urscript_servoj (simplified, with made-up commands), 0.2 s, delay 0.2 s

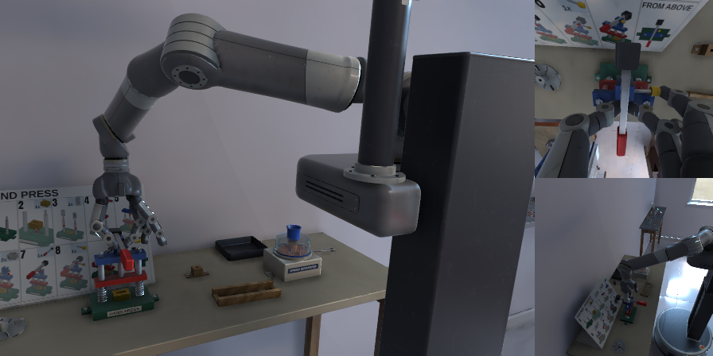R joints -76 77 -57 76 44 82 74, 499 456 174, -11 -1 -99, 4 -100 1, 5, tips 0 -15 175, 30 65 180, 0 13 177, -30 97 176. Torso joints 979. Base. Camera -539 572 558, 88 -44 -20, -43 -90 5
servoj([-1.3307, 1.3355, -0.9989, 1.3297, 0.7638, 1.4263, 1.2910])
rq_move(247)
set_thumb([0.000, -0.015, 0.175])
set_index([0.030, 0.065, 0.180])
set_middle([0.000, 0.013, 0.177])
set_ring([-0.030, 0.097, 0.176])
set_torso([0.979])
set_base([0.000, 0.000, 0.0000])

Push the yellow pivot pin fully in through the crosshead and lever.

servoj([-1.3280, 1.3353, -0.9972, 1.3287, 0.7633, 1.4281, 1.2888])
rq_move(255)
set_thumb([0.000, 0.013, 0.160])
set_index([0.030, 0.058, 0.179])
set_middle([0.000, -0.028, 0.151])
set_base([0.000, 0.000, -0.0004])
